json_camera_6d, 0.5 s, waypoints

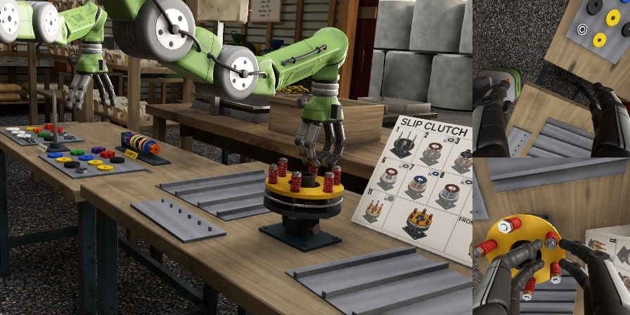R 191 6 1208, -5 97 22, 85 -7 52, 24, tips 19 -20 147, 18 20 146, -18 20 147, -18 -20 146. L -439 -164 1588, -5 97 22, 46 -18 87, 126, tips 19 74 147, 18 -74 147, -18 -74 146, -18 74 147. Base. Camera 1250, 6 -97 -22
{"right": {"position": [0.191, 0.006, 1.208], "rotation": [-0.527, -0.211, 0.823, 0.848, -0.071, 0.524], "gripper": 0.024, "thumb": [0.019, -0.020, 0.147], "index": [0.018, 0.020, 0.146], "middle": [-0.018, 0.020, 0.147], "ring": [-0.018, -0.020, 0.146]}, "left": {"position": [-0.439, -0.164, 1.588], "rotation": [-0.885, -0.150, 0.441, 0.463, -0.175, 0.869], "gripper": 0.126, "thumb": [0.019, 0.074, 0.147], "index": [0.018, -0.074, 0.147], "middle": [-0.018, -0.074, 0.146], "ring": [-0.018, 0.074, 0.147]}, "base": [0.000, 0.000, 0.000]}

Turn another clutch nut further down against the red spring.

{"right": {"position": [0.199, 0.004, 1.219], "rotation": [-0.974, -0.101, 0.205, 0.221, -0.202, 0.954], "gripper": 0.024, "thumb": [0.019, -0.021, 0.147], "index": [0.018, 0.020, 0.146], "middle": [-0.018, 0.021, 0.147], "ring": [-0.018, -0.020, 0.146]}, "left": {"position": [-0.439, -0.163, 1.589], "rotation": [-0.885, -0.150, 0.441, 0.463, -0.175, 0.869], "gripper": 0.126, "thumb": [0.018, 0.073, 0.148], "index": [0.018, -0.073, 0.147], "middle": [-0.018, -0.075, 0.146], "ring": [-0.018, 0.076, 0.146]}, "base": [0.000, 0.000, -0.001]}
